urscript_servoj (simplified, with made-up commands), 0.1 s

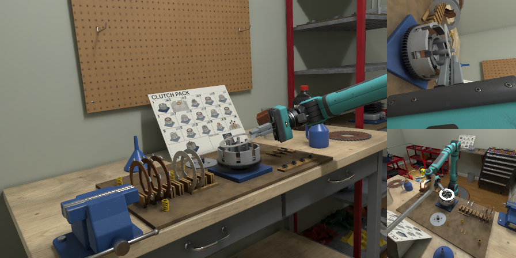R joints 5 -8 118 85 64 -17, 658 153 134, 45 86 -22, 11 20 97, 1. Camera 3 968 361, 75 -64 -19, -66 -75 -8
servoj([0.0806, -0.1332, 2.0607, 1.4877, 1.1216, -0.2898])
rq_move(253)

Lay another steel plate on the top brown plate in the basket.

servoj([0.0803, -0.1327, 2.0687, 1.4932, 1.1210, -0.2997])
rq_move(255)
